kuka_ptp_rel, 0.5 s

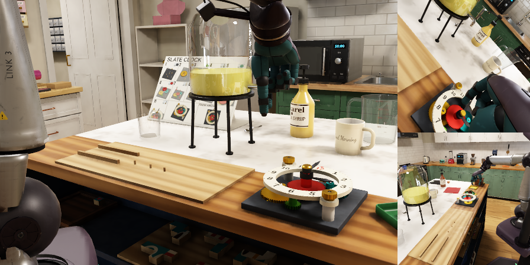R joints -14 5 -15 91 35 67 -67, 486 108 226, 0 0 -100, 54 84 0, 30, tips 15 16 124, 15 78 125, 7 44 74, -10 40 66, -21 39 60. Torso joints 613. Base. Camera 187 -543 359, 24 94 -25, 97 -26 -3

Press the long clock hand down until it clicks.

PTP_REL {A1 -0.13, A2 -1.42, A3 0.01, A4 0.80, A5 -0.84, A6 -0.49, A7 2.21}
GRIP(29.8)
